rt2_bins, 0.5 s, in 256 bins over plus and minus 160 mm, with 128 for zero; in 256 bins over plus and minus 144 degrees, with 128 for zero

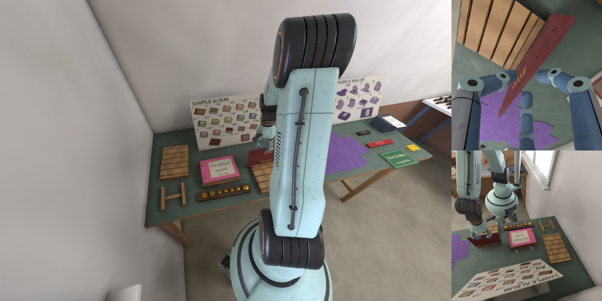R 263 -348 151, -13 -4 -99, 87 -49 -9, 31, tips 0 -24 146, 20 12 146, -20 12 146. Base. Head -43 50. Camera 27 157 731, 47 -45 -76, -69 -73 0

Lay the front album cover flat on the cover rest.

0 128 128 125 128 128 128 214 128 131 128 125 126 128 131 127 128 128 128 128 128 128
